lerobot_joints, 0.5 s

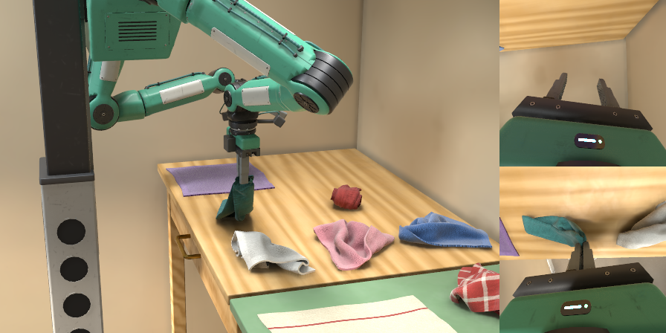R joints 56 31 -111 122 42 -75 96, 298 -78 278, 1 5 -100, 12 -99 -5, 4. L joints -17 1 12 117 21 -40 146, 522 324 349, 89 -2 -46, 15 96 23, 60. Torso joints 885. Base. Camera -136 -1748 846, 25 92 -30, 97 -26 0
{"right_j1.pos": 55.5, "right_j2.pos": 31.2, "right_j3.pos": -110.5, "right_j4.pos": 122.3, "right_j5.pos": 41.9, "right_j6.pos": -74.5, "right_j7.pos": 95.8, "right_grip.pos": 3, "left_j1.pos": -16.6, "left_j2.pos": 0.8, "left_j3.pos": 12.2, "left_j4.pos": 116.9, "left_j5.pos": 21.3, "left_j6.pos": -40.0, "left_j7.pos": 146.2, "left_grip.pos": 55, "t1.pos": 885.1, "forward.pos": 0.0, "left.pos": 0.0, "turn_left.pos": 0.0}

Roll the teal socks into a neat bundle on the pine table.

{"right_j1.pos": 56.6, "right_j2.pos": 27.2, "right_j3.pos": -108.7, "right_j4.pos": 122.8, "right_j5.pos": 44.6, "right_j6.pos": -78.9, "right_j7.pos": 96.9, "right_grip.pos": 2, "left_j1.pos": -16.6, "left_j2.pos": 0.8, "left_j3.pos": 12.2, "left_j4.pos": 116.9, "left_j5.pos": 21.4, "left_j6.pos": -40.0, "left_j7.pos": 146.2, "left_grip.pos": 55, "t1.pos": 885.1, "forward.pos": 0.1, "left.pos": 0.0, "turn_left.pos": 0.0}
